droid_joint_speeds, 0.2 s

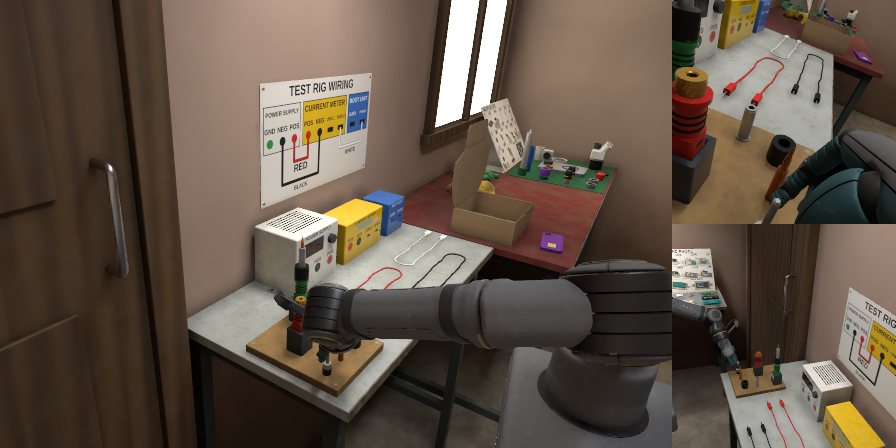R joints 94 -63 108 106 18 59 129, 456 74 59, 40 -14 -91, -32 -95 0, 8, tips 12 25 104, 13 54 106, 5 36 62. Torso joints 461. Base. Camera 206 676 559, 36 -85 -38, -91 -40 5

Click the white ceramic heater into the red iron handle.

[0.01, -0.05, 0.05, 0.02, 0.04, -0.04, 0.02, 0.91, 0.000, 0.000, 0.000, 0.000, 0.000, 0.000, 0.000, 0.000, 0.000, 0.000, 0.000, 0.000, 0.00]
